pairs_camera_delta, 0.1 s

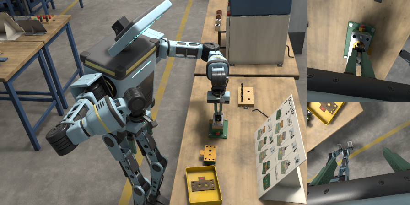R -47 155 1285, 11 80 59, -52 55 -65, 110. L 339 51 1671, 11 80 58, -97 -3 24, 11. Base. Camera 1196, -11 -80 -59

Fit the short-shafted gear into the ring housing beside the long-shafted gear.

R: position x=+0 y=+0 z=+0 | L: position x=+1 y=+10 z=+8 grip=-11
